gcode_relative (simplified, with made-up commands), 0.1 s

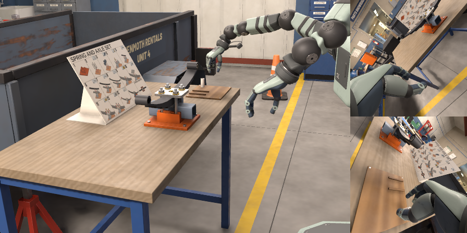R 575 -517 900, 2 2 -100, 86 51 3, 19, tips 12 17 104, 12 61 105, 6 37 62, -8 34 55. L 432 381 998, 0 -1 -100, -97 25 0, 40, tips 37 -22 103, 17 -75 105, 6 -75 107, -11 -74 102. Base. Camera 565 1491 1388, 10 -94 -34, -100 -9 -3

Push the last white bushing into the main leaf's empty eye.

T1 G91 G1 X0.7 Y-1.1 Z-0.8 A0.0 B0.0 C0.0 S19.6
T2 G91 G1 X0.5 Y-1.0 Z0.2 A0.0 B0.0 C0.0 S39.9
M100 (base) 18.2 -9.6 0.0
